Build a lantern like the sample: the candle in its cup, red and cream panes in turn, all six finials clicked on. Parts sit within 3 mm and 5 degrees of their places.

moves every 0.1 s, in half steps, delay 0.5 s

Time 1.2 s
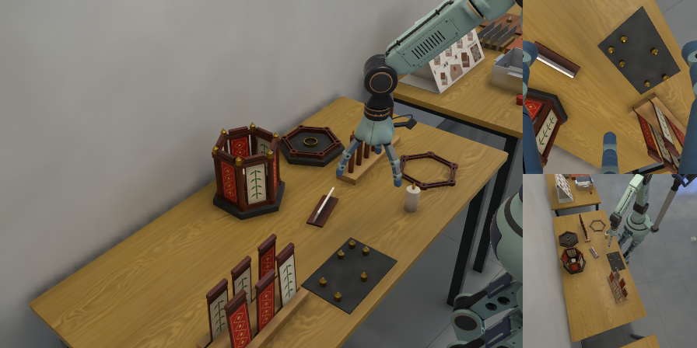C536 R560698528500600500465501406142t500418647i571541647m429541647e629584519

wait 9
R503502502t500501500i499500500m501500500
R515512514t500512500i490494500m510494500
R529524529
R547536545498500499500t500510499i491495499m509495499
R558546556t500507499i491495499m509495499
R563552559500500497500t500506500i490494500m510495500
R565554560500500497500t500505500i490494500m510494500
R565554560t500506500i489494500m511494500
R565552560498500499500t500507500i490494500m510494500
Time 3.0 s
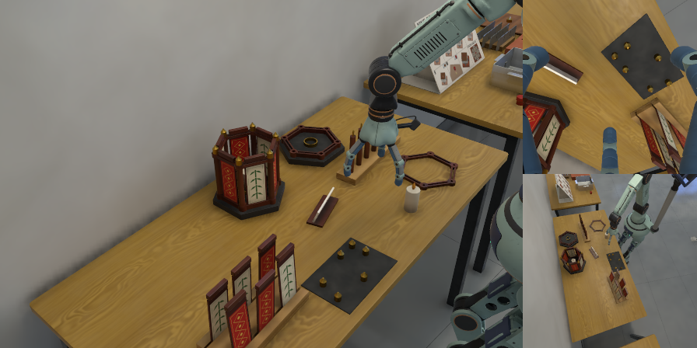C536 R564702532500600500465500406125t500429647i561535647m439535647e630583520

R565554560t500508500i490494500m510494500
R562556561500500497500t500509500i490494500m510494500
R560558557t500509500i490494500m510494500
R553556552500500497500t500509500i490495500m510494500
R541546538t500511500i496498500m504497500
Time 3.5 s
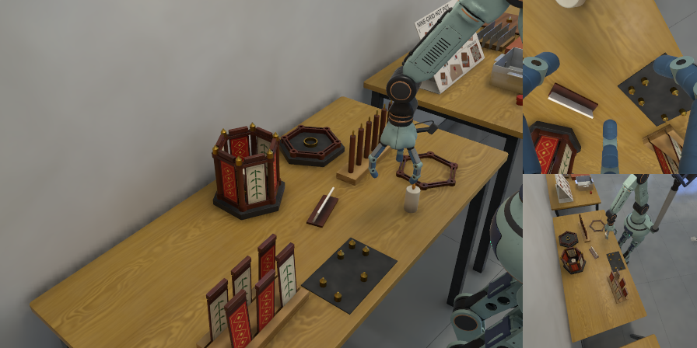C536 R582716548502600498465499406096t500439646i546527647m454527647e629585526

R527534525t500512500i496498500m504498500
R513518512t500508500i499499500m501500500
Rt500510498i484490495m516491495
Rt500504500i499499500m501499500
R498500499t500515496i483490494m517490494
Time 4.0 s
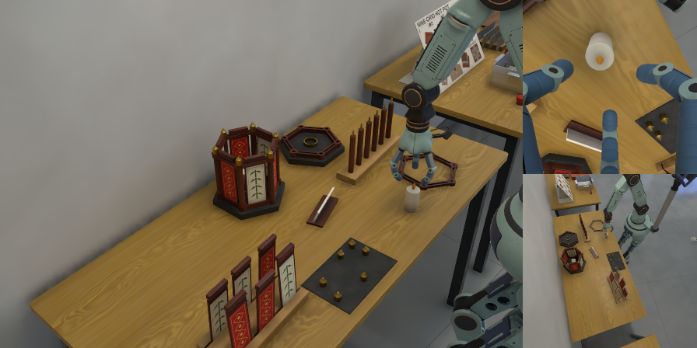C536 R598732563503600496465497406065t500453647i532519647m468518647e624590538

Rt500499501i507504502m494504502
Ri507504502m493504502
R498510499
R497526498
R496540499
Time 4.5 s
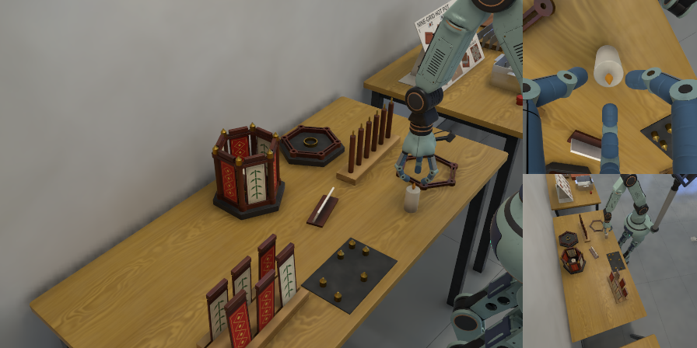C536 R600735566504600496465498406043t500467646i524514645m476514645e622593543

R496552499
R498552499
R500542500
R502526501
hold
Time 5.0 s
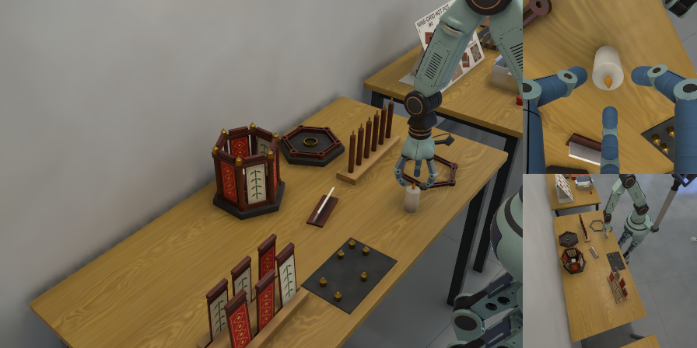C536 R600739565504600496466498406051t500466647i529516647m471517647e620594544

R500502500
hold
hold
Rt500512500i489494500m510494500
hold
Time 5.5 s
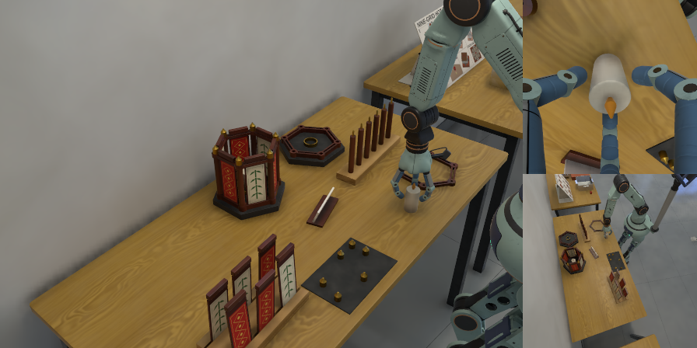C536 R599750565504600496466498406052t500466647i529517647m471517647e612603550

Rt500506500i496498500m505497500
Rt500504498i493496497m507496497
Rt500510495i486491492m514492493
Rt500514493i481488489m518490490
R500494500i482489491m517490491
R500484500
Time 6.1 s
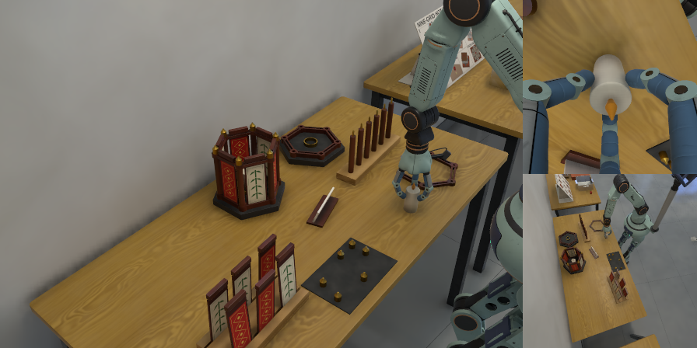C536 R599749565503600496466498406036t500474647i523513648m477513647e612603550

R498470499t500514494
R494454501
R480442507500498500500t500515494i481489491m518490491
R462432514500494500500t500517493i479488489m521488489
R447430518500492500500t500519492i477486487m523487487
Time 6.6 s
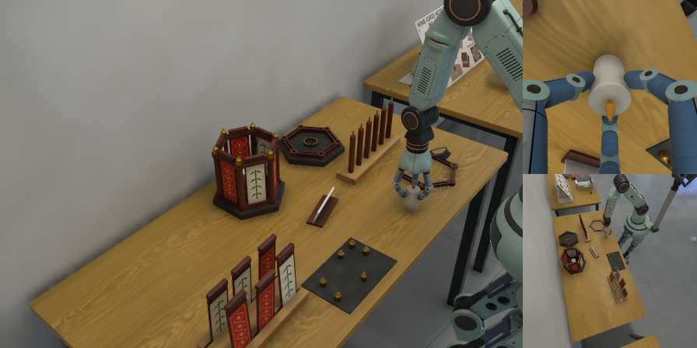C536 R599749565503600496465498406034t500475646i522512646m479512646e612602550

R439428522500492500500t500520491i476486486
R436430522500490500500m523486486
R433432523500490500500i476485486
R432436524500490500500
R435442524500490500500
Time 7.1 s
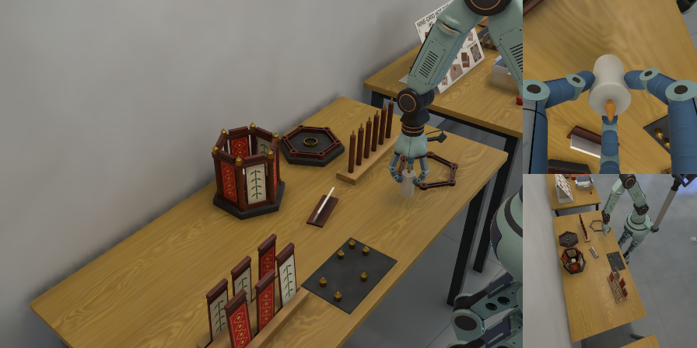C536 R593734567504600497468498405034t500475646i521512646m479512646e619594543

R443454520500492500500
R455470517500494500500
R473484510
R489494504499498502500
hold
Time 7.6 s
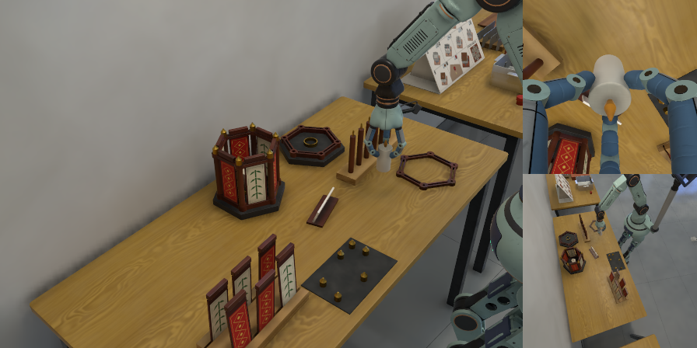C536 R576715574504600497477498403033t500475646i522512646m479512645e622591538

hold
hold
R497494500
R496478502e497478500
R496460502e495456504
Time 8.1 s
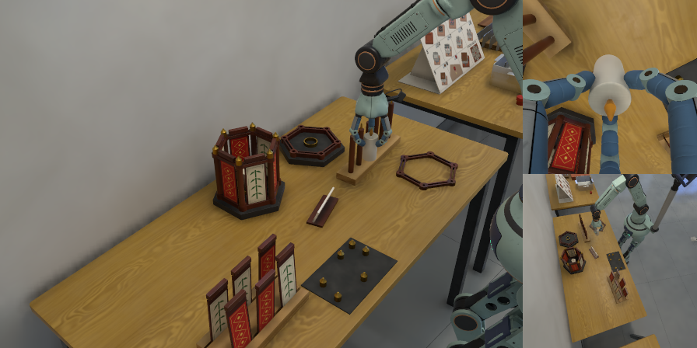C536 R568709577504600497481498402033t500475646i522512646m479512645e620592538

R493456502502500501500e492444507
R497472500e491454508
R505484496498500499500e492470507
R511500496
hold
R504500498501500498500
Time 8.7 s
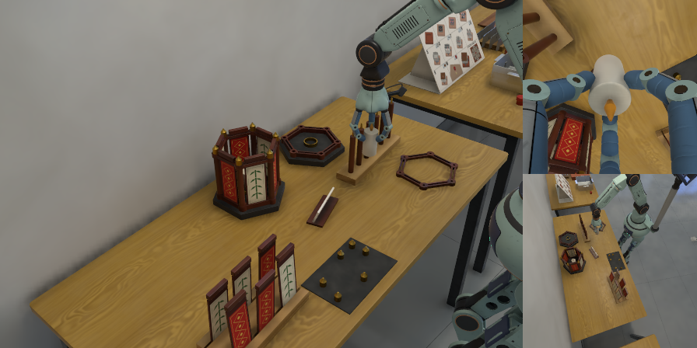C536 R567704577503600497481498402033t500475646i522512646m479512645e620588539

hold
R497498500500500500500
B503500497
B511500485
B524500469
